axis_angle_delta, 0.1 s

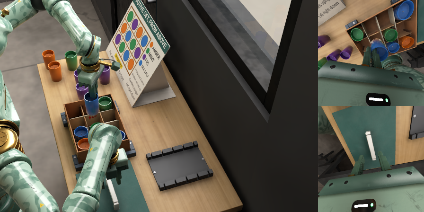R 388 -343 114, 1 -1 -100, 99 -15 1, 40. L 475 -9 169, 0 0 -100, -72 -70 0, 4. Base. Camera 132 -1102 1258, 34 61 -71, 88 -47 2

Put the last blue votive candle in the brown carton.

right position: 0.0 0.0 0.0
left position: -0.1 -0.3 -0.4; rotation: -0.98 0.11 -0.15 0.3; gripper: 0.0
